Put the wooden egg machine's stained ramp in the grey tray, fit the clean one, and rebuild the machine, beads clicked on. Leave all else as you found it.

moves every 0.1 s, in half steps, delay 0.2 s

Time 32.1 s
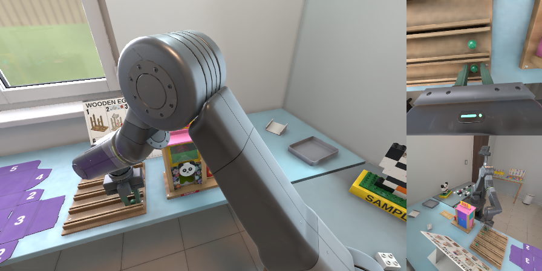C532 R433631350500600500596500528027e489514304

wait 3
R502474500
R506446502
R515420507
R525408514
R532402523
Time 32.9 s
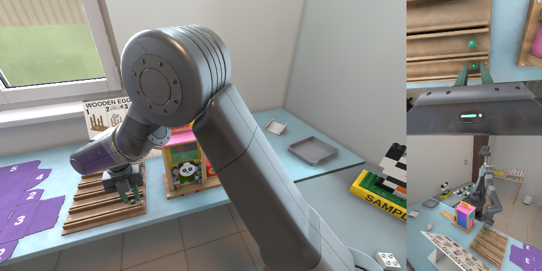C532 R433624350500600500596500528027e494510303

R536402525
R538402527
R538402527
R540404527
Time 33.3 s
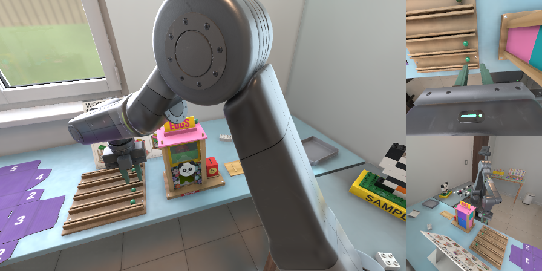C532 R440603355500600500596500528027e505503301

R538404525
R538404525
R540404527
R542404527
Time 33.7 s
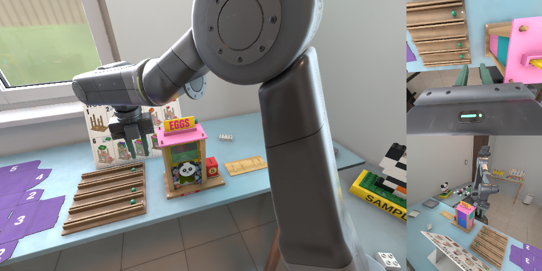C532 R449580362500600500596500528027e514499299

R542408529
R547418534
R553436538
R563468543
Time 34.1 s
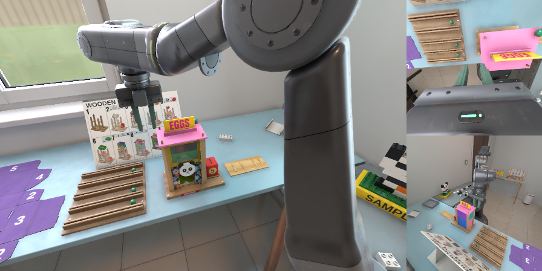C532 R456562367500600500596500528027e520497300

R570500550
R578520554
R582528557
R580536556
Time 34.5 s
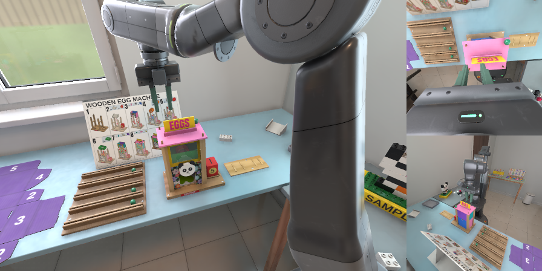C532 R470558377500600500596500528027e525496303

R574544552
R553556536
R528560520
R511552507
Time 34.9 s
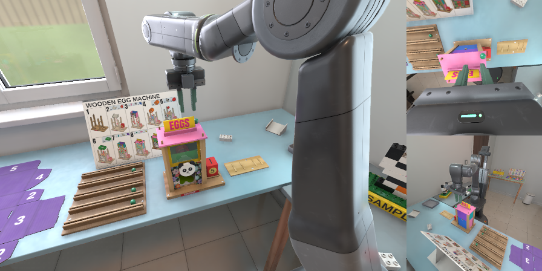C532 R487568390500600500596500528027e528497308

R504536500
R502518498
hold
hold
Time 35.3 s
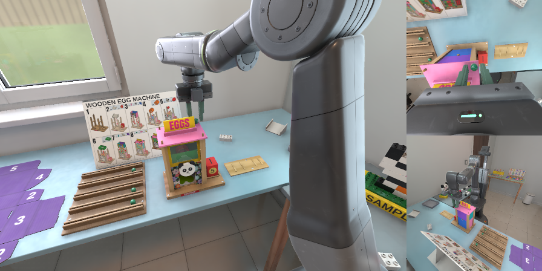C532 R489577391500600500596500528027e527498309

R500498496500500500472
hold
hold
R502498498
